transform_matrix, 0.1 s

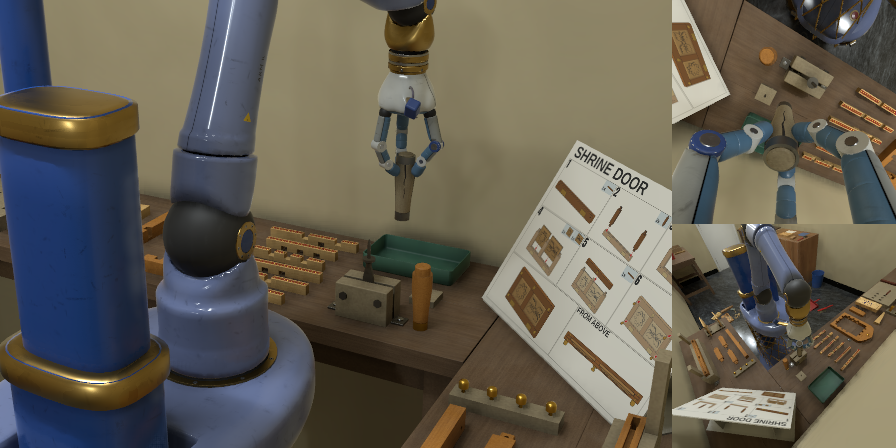R 470 -69 245, 0 0 -100, 0 100 0, 24, tips 0 -21 146, 15 8 145, -18 13 146. Base. Camera -808 -655 723, 81 45 -38, 49 -87 1
matrix: -1.000 -0.001 -0.002 0.470 -0.001 1.000 0.002 -0.069 0.002 0.002 -1.000 0.245; gripper: 0.024; thumb: 0.000 -0.021 0.146; index: 0.015 0.008 0.145; middle: -0.018 0.013 0.146
base: 0.000 0.000 0.000

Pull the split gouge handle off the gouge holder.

matrix: -1.000 0.000 0.004 0.502 0.000 1.000 -0.001 -0.091 -0.004 -0.001 -1.000 0.220; gripper: 0.009; thumb: 0.000 0.005 0.132; index: -0.011 -0.006 0.127; middle: 0.010 -0.009 0.125
